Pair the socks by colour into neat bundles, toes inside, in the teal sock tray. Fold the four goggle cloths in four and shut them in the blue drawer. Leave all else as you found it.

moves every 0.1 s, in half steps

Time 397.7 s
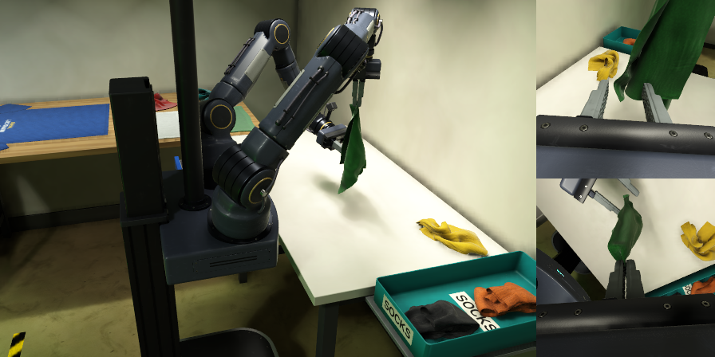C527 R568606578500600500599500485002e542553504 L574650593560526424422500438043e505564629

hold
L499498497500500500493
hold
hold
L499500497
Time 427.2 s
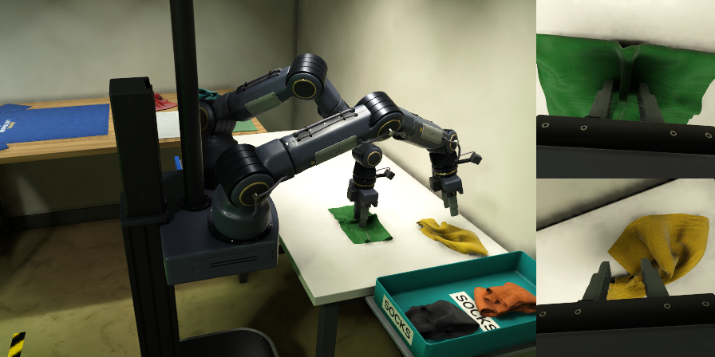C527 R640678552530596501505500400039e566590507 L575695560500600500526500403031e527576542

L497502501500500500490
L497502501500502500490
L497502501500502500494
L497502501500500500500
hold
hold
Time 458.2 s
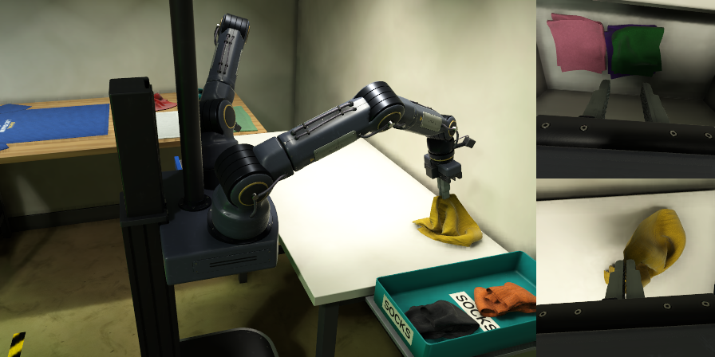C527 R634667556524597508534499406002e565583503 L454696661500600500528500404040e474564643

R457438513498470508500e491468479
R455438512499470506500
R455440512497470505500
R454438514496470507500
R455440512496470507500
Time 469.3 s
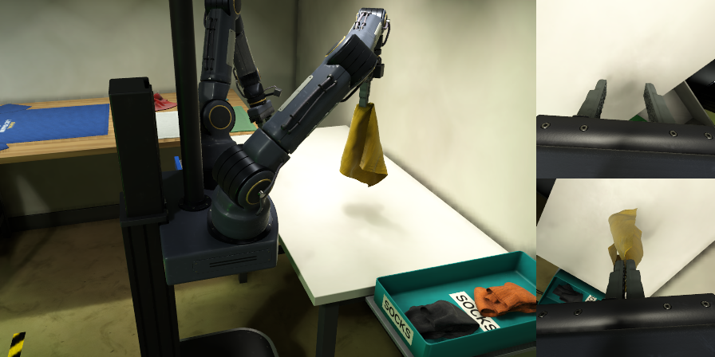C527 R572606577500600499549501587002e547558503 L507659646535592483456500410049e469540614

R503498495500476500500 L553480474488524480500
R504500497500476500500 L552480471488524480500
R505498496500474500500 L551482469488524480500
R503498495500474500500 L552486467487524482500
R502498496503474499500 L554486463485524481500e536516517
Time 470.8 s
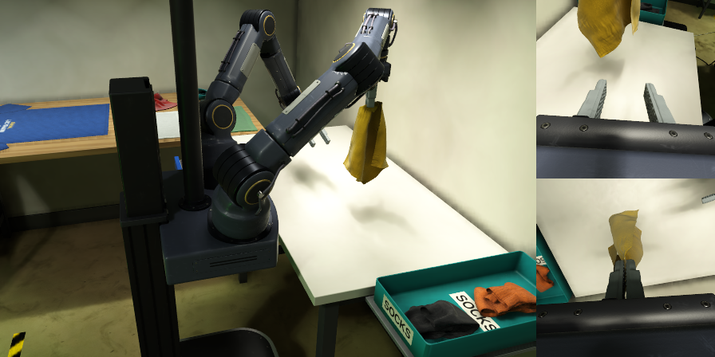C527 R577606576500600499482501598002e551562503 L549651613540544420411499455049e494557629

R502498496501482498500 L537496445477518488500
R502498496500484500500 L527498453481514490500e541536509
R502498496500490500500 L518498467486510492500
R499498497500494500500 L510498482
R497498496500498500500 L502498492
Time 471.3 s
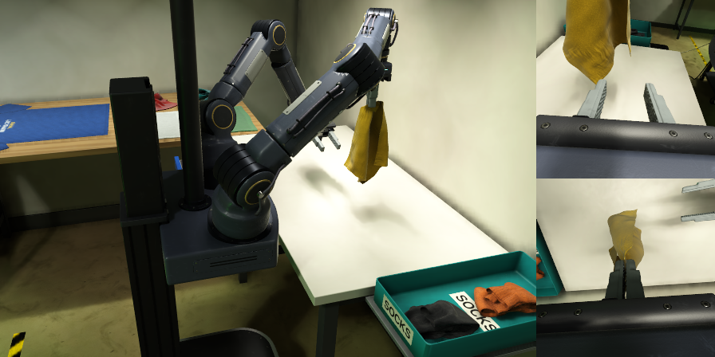C527 R577606576500600500472501596002e551562503 L555651604535531411407500464049e502565632

hold
L499498497500500500500
hold
hold
L497498496
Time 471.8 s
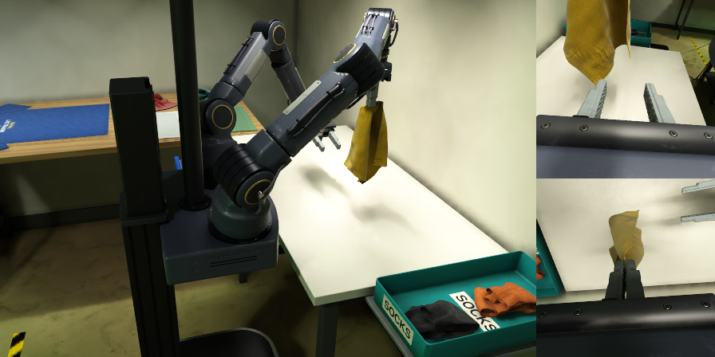C527 R577606576500600499472501596002e551562503 L555651604535531411407500464049e502565632

R498500495
hold
hold
hold
hold
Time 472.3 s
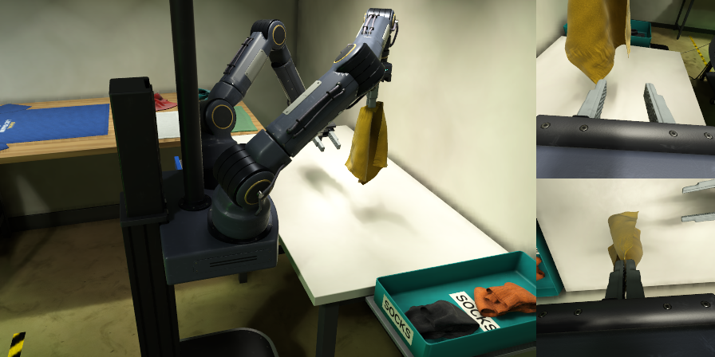C527 R577606575500600499472501596002e551562503 L555650604535531411407500464049e502565632

hold
hold
hold
L502500488498500499500
L504502475498500499497
L508504464496500498500
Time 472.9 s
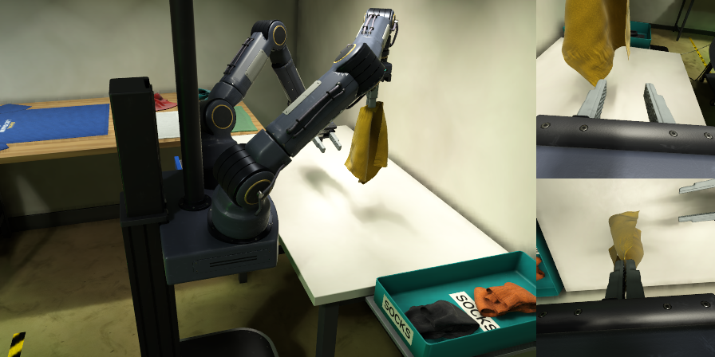C527 R577606575500600499472501596002e551562503 L556651602535530411407500464049e503565631

L512504457496500498500
L512506452496500498500
L512506452496500498495
L514504453
L513502450498500499500
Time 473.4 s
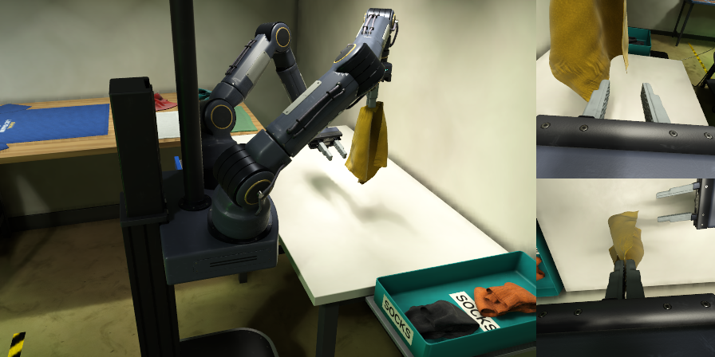C527 R577606575500600499472501596002e551562503 L560653589535526410407500464041e506567630

L514504453
L514504453
L514502453e521502482
L515502456
L513502464
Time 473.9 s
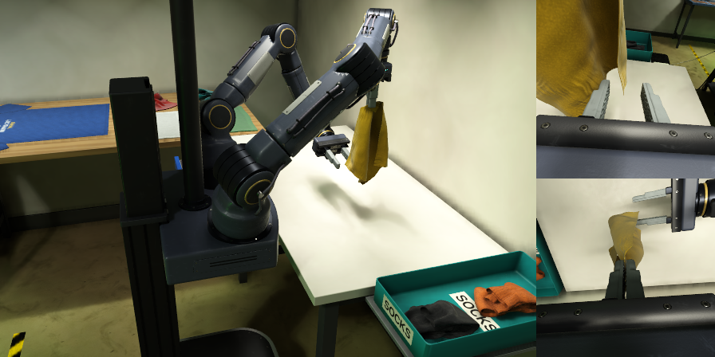C527 R577606575500600499472501596002e551562503 L564654578535526410407500464041e511567626

L507500474
L503500486
L500498496
hold
hold
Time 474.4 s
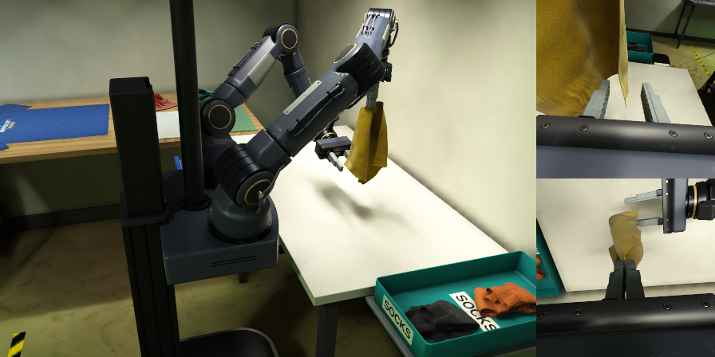C527 R577606575500600499472501596002e551562503 L566654574535526410407500464041e512568626

L498500499500500500490
hold
hold
hold
hold
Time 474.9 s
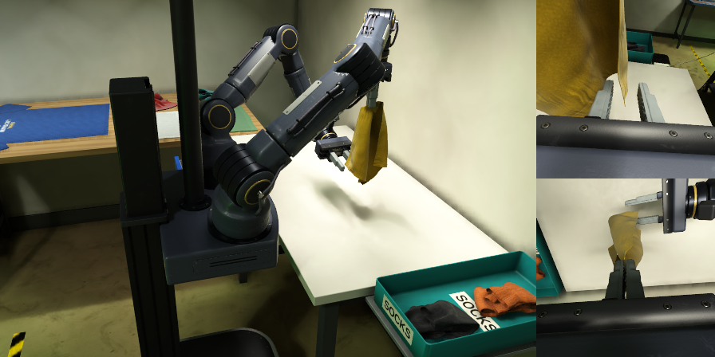C527 R577606575500600499472501596002e551562503 L566654574535526410407500464031e512568626

hold
L497500496500500500491
hold
hold
L498500499500500500491
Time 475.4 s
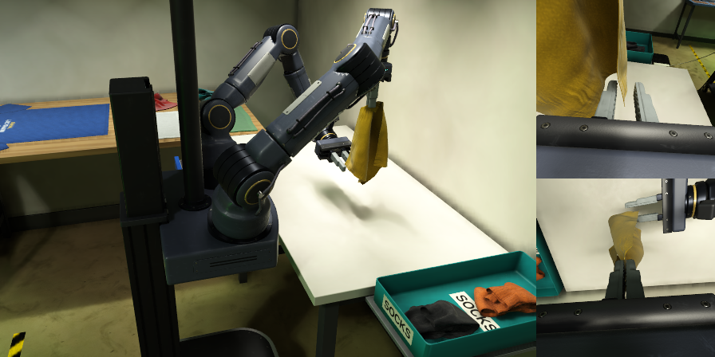C527 R577606575500600499472501596002e551562503 L565654574535525410407500464015e512568626

hold
hold
L499498497500500500494
L499500497
hold
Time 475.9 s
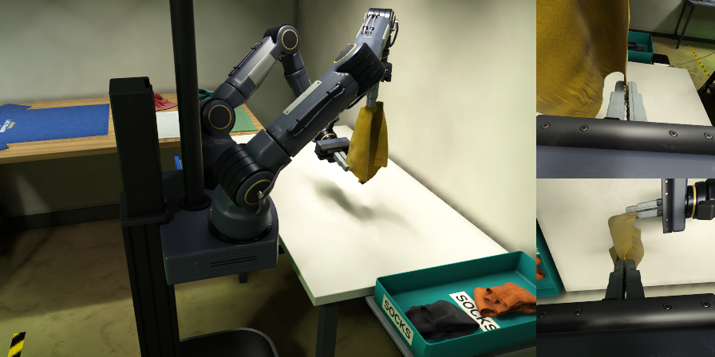C527 R577606575500600499472501596002e551562503 L566655574535525410407500464003e512568626

hold
L496498498500500500495
hold
hold
hold
R508500489500506500500 L507498508506500501500
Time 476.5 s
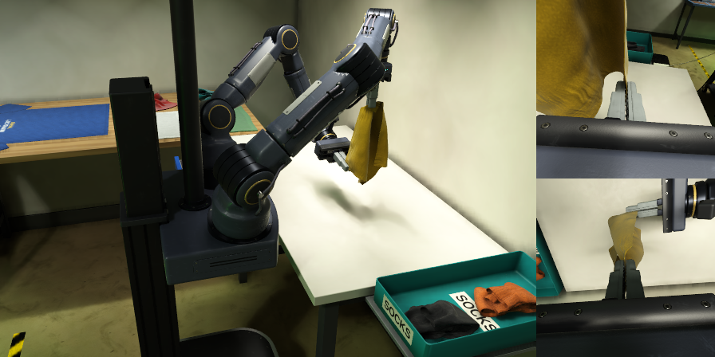C527 R577606575500600499472501596002e551562503 L565655574535525410407500464002e512568626

R519504481500512500500 L515496519514502503500
R534510471500518500500 L523494529521502507500
R541514466500522500500 L531490535525504509500
R545516463501524498500 L535486540527504510500
R547516464501526498500 L536486538528504511500
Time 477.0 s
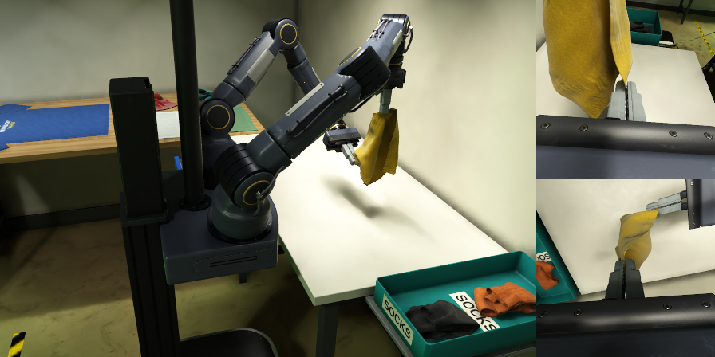C527 R586609569500600499487501599002e554563498 L571653581531542414406500466002e511562620

R546518466500524500500 L537484532531502510500
R543520467500522500500 L538484527531502510500
R542522468501524498500 L540482522529502509500
R540520472501522498500 L540482515529502509500e519492453
R541522475500520500500 L542480511529502509500e521494448
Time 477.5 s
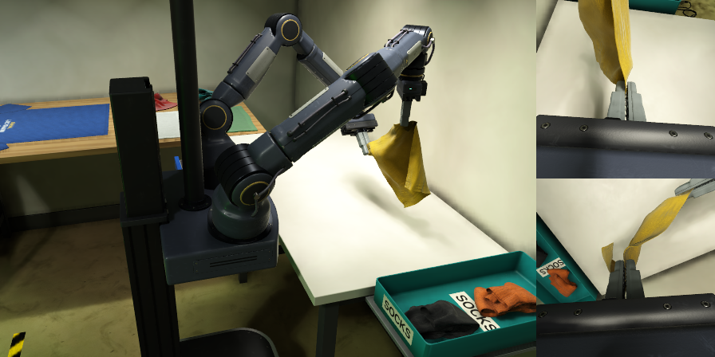C527 R600615560501600500512500599002e557566495 L584649590523569431405500468002e514557609

R538524475500520500500 L540478510529502509500
R538526475500520500500 L540474510531502510500
R536524476500518500500 L538472509529502509500
R536526479501520498500 L541470509529502509500
R536528481501518498500 L539470508529502509500
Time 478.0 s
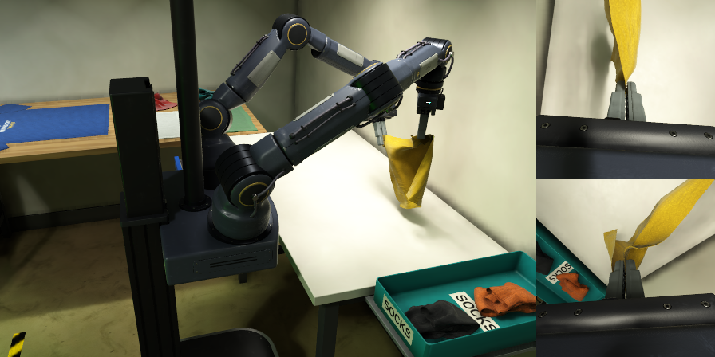C527 R611622554500600500530500595002e560571494 L595642593515587453405500470002e519558597

R536528481498516499500 L539470508529502509500
R533528481498516499500 L539468508530502507500
R531530485500516500500 L539466508530502507500
R531528485500516500500 L537466504527500508500
R525524488501512498500 L529472502524500506500
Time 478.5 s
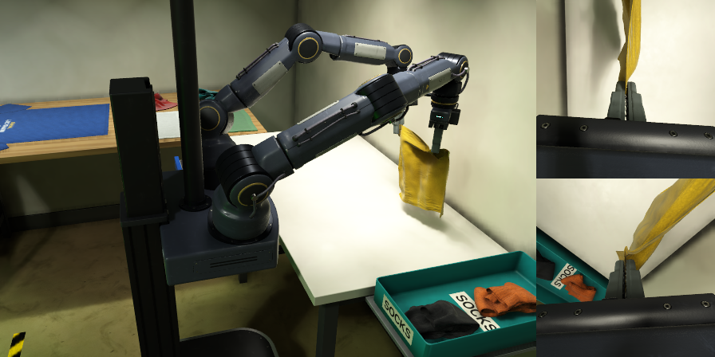C527 R621631549500600499545501590002e564577496 L607633595506597479404500471002e528564587

R515516492501508498500 L518480501518500505500
R505506496 L507488499
hold
hold
L497498501
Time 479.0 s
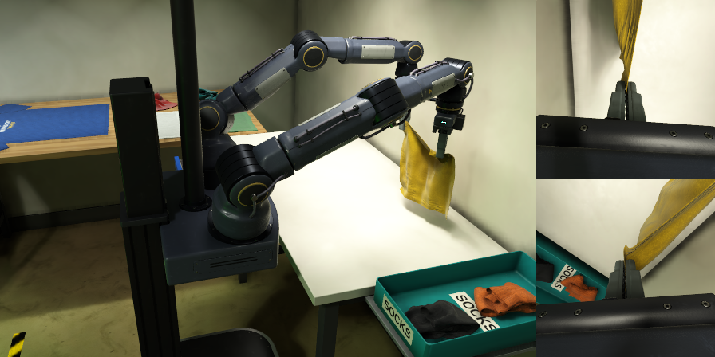C527 R623633548501600500548500588002e564579496 L609630595504599486404500471002e531568585

hold
hold
hold
R497498501
R496498503 L495498502
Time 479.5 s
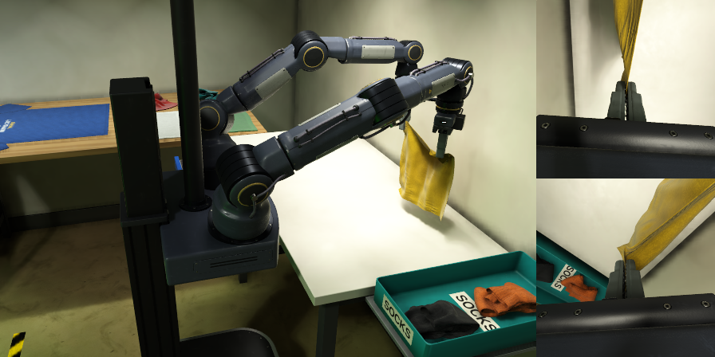C527 R623633549501600500548500588002e564579496 L610630596504599486404500471002e531568585

hold
hold
hold
hold
hold
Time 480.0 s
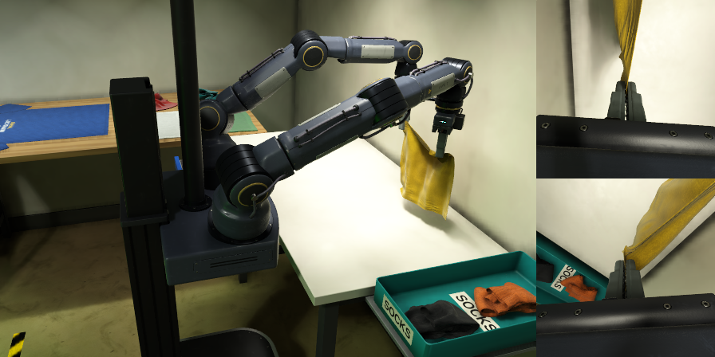C527 R623633549501600500548500588002e564579496 L609630596504599486404500471002e530568585

hold
hold
hold
hold
hold
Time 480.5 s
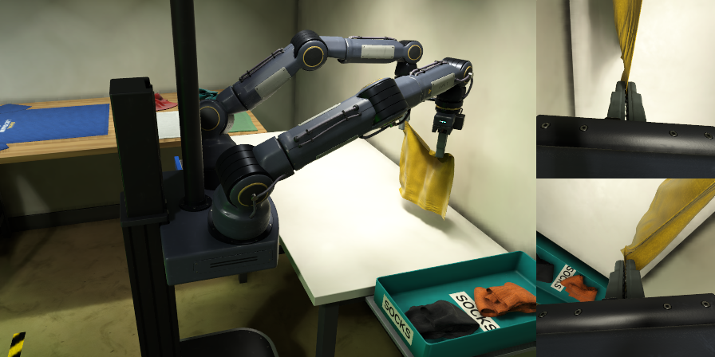C527 R623633549501600500548500588002e564579496 L609630596504599486404500471002e530568585

hold
hold
R496510498 L496510500508502502500
R495524497e511514492 L494524499514502503500
R491538495 L491538495518500505500
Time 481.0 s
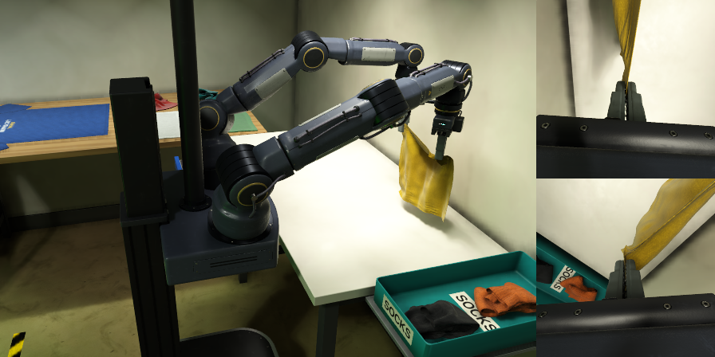C527 R623636549501600500548500588002e565580495 L609633596502600491404500472002e531568583

R485546494 L485544494519500503500
R473540492 L473540492512500499500
R462530491 L460530490505500496500e477468471
R454522489 L454524489502500492500
R453520486 L453522486502500492500
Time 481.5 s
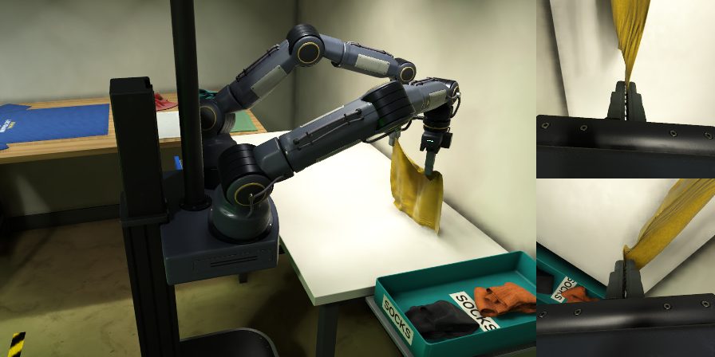C527 R615646547501600500548500588002e565577486 L601644593504600501404504472002e526561574

R455522487 L452524488504500493500
R457526488 L455528487502500492500
R461530488 L458530489502500492500
R465532490 L460532490502500492500
R465534490 L463534489503500490500
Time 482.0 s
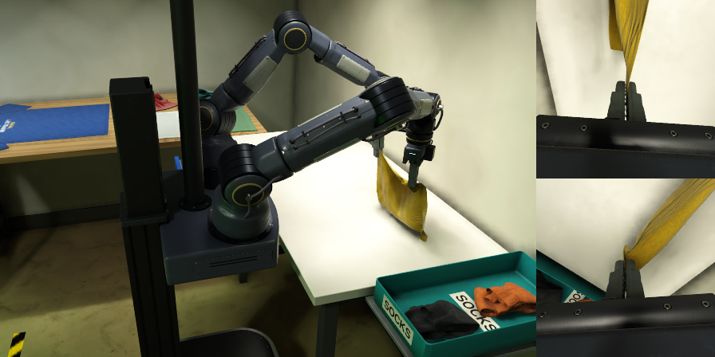C527 R604654543501600500548500588002e563574479 L589652590511599503405512472002e518553571

R464532492 L463534489503500490500
R463534489e501506485 L460536490503500490500
R465534490 L463536489503500490500
R465534490 L463536489503500490500
R465534490 L465534490503500490500
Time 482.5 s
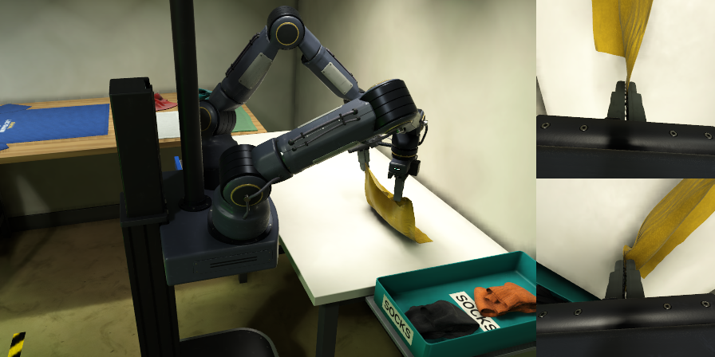C527 R595664540501600500548500588002e563574475 L580662587521598506406521472002e513550569

R465534490 L465536490503500490500
R466534491 L465538490503500490500
R466536491 L463538489503500490500
R464534492 L464536492503500490500
R464534492 L462536491502500488500
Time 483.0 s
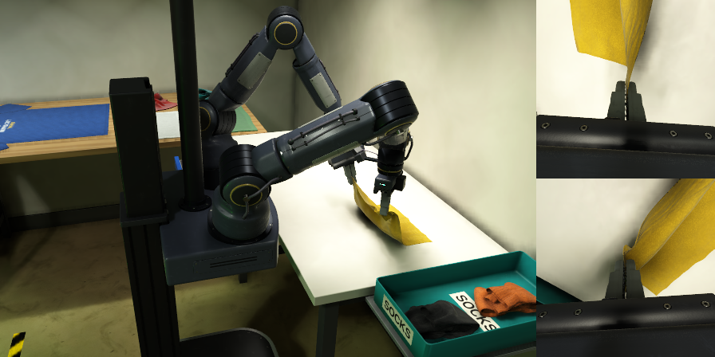C527 R585674538501600500548500588002e563575474 L570673584530595509409531473002e513550568

R466534491 L463536489502500488500
R465534490 L463536489503500490500
R465532490 L462536491503500490500
R465532490 L462534491504500488500
R464532492e508512502 L462534491504500488500e529524509
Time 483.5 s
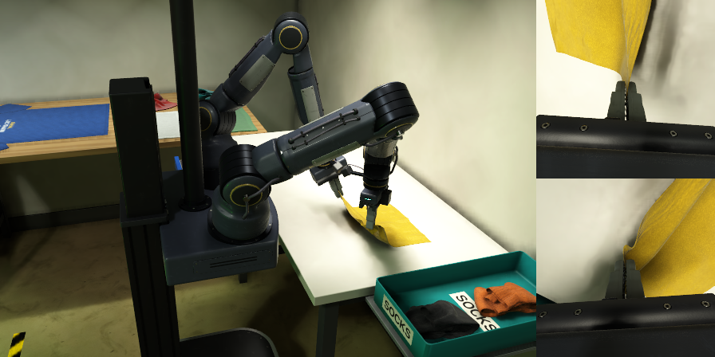C527 R576684535501600500548500588002e564576475 L560683581540591512413541474002e518554568

R463532489 L463534489502500488500e533530511
R465530490 L463532489501500489500e533534502
R472524494 L469524490502500492500e528532495
R478516495 L478518495501500494500
R488508496 L488510498
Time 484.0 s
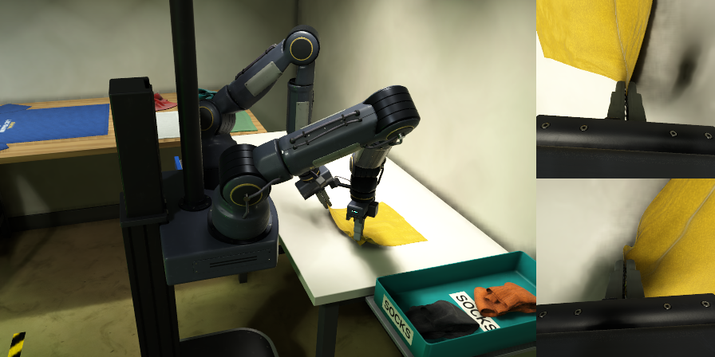C527 R568691533501600500548500588002e565578477 L552691579547587514417549475002e526562568

L496502500501500498500
hold
R497498501
R497498501
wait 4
R499506502 L497500501501500498500
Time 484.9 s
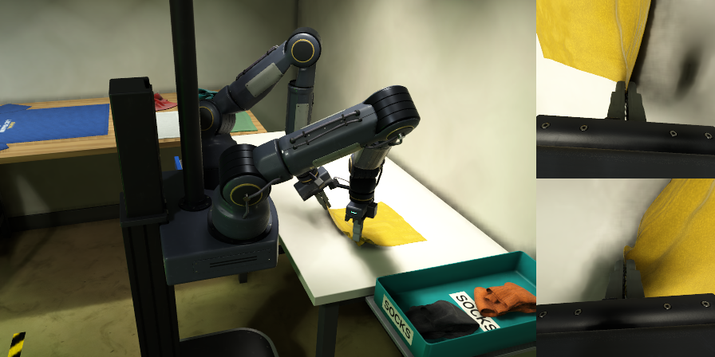C527 R568692532501600500548500588002e565578477 L552691579548587514417550475002e526562568

R499514502 L497504501502500496500
R499518502 L496506498500500496500
R500516500 L496504498500500496500
hold
L497500501501500498500
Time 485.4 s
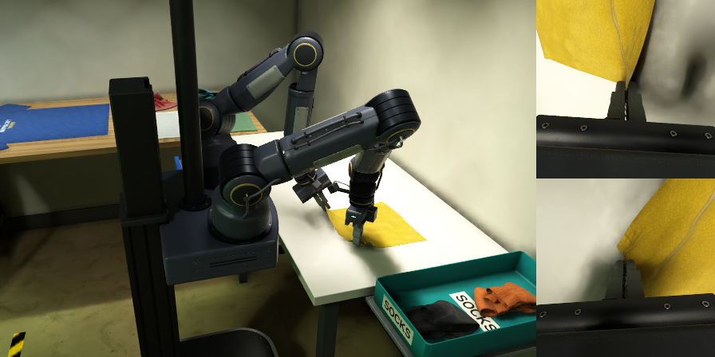C527 R568695533501600500548500588002e566580478 L551693578550585515418553476002e528565567

R497504501
hold
R496504498500500500518 L500498500500500500514
R494504494 L497498501
R490504485499502502540 L496498500
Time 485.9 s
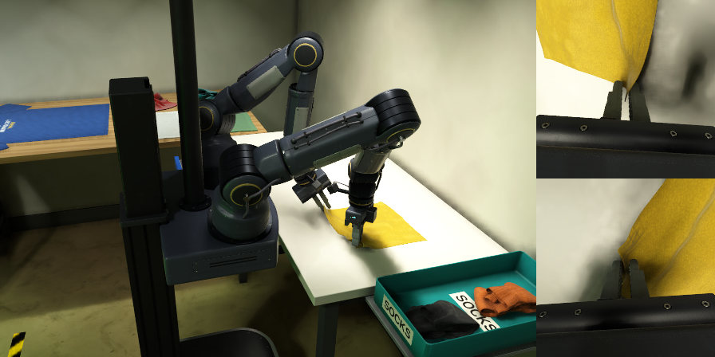C527 R568695532501600500548500588017e566580478 L551693579551585515419553476015e528565567

R486502479 L494498499
R486502479500500500500
R490502485 L496500500
hold
hold
hold
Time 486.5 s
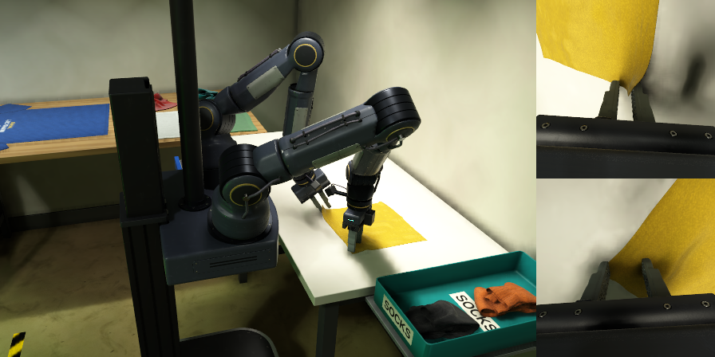C527 R566695529500600500548500588042e566579476 L550693578551585515419553476016e528565567

R498500499 L492498498499500502500
R498496499 L486496497497500505500
R498488499 L481494494497500510500
R497480501 L476490494497500514508
R498470499500506500500 L482480495495500518500
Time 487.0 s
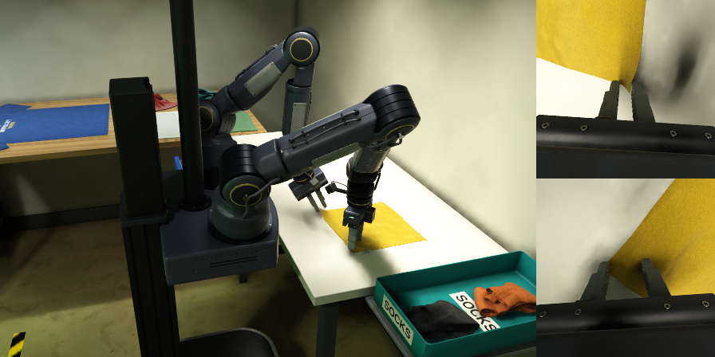C527 R566692528500600500548500587042e565577475 L546691577543589513414545475017e525562567

R500462500500512500500 L492470498494500524518
R503460504500522500500 L501462498493500526500
R505464503500528500500 L504460497492500523506
R510476503501530498500 L505470498493500521500
R512484504500532500500 L510480499494500519500
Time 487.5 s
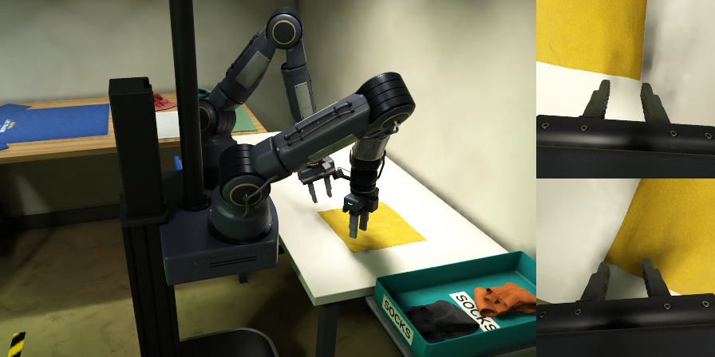C527 R568684529501600500568500574042e561571473 L547682577522597506407523472040e513550567

R515492506500532500500 L518492501495500518500
R521498507500534500500 L529498502495500518500
R529500509500534500500 L539502503495500518500
R535500512500530500500e511516506 L548502503496500516500
R538502514500528500500 L554502504496500512500
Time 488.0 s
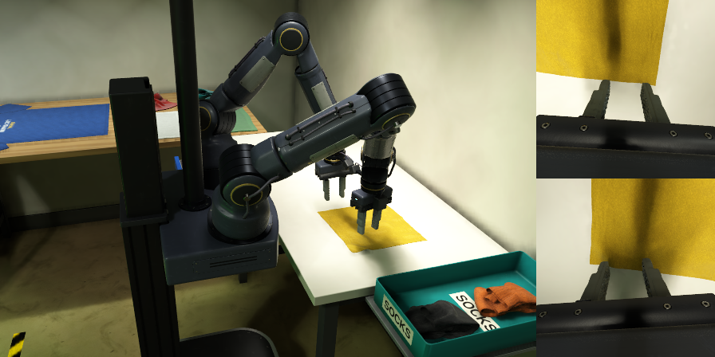C527 R575683531500600500586500552042e562572475 L556682577508600502404508472040e517554566

R540502515500528500500 L559504505497500510503e535534494
R541502513501526498500 L559506505498500508500
R539502512501522498500 L557506504499500506500
R530502512500518500500 L546506502498500504500
R522500510498512499500 L533506502
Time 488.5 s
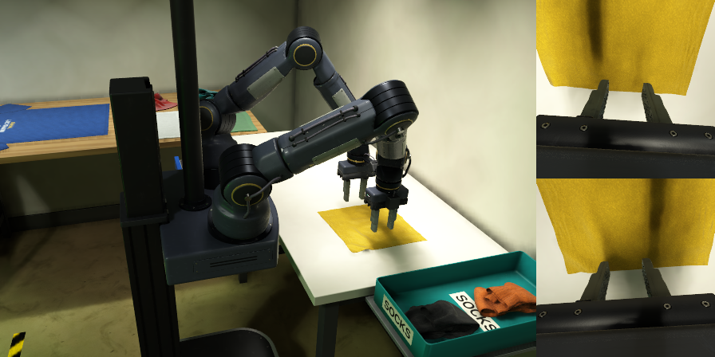C527 R586684535500600500596500530042e564576478 L573684578500600500404500472043e526563566

R512500504498506499500 L517502502
hold
hold
hold
R502508501501498498500 L500508500500498500500
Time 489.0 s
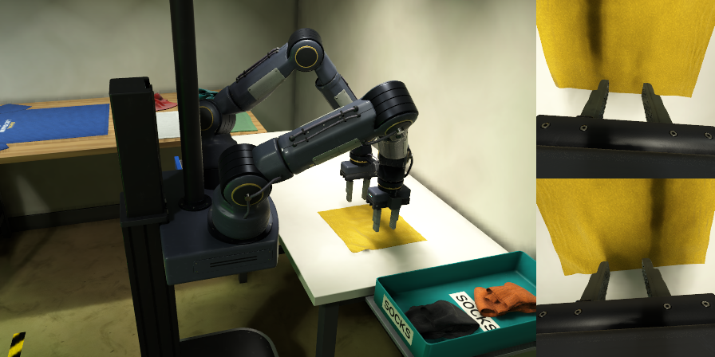C527 R587685535500600499596500528042e565576479 L575684578500600500404500471043e527564566

R505520503500496500500 L500522500500496500500
R507534504500496500500 L500534500500496500500
R505540503500496500500 L500538500500496500500
R502534501 L499532502
R500522500 L499524502
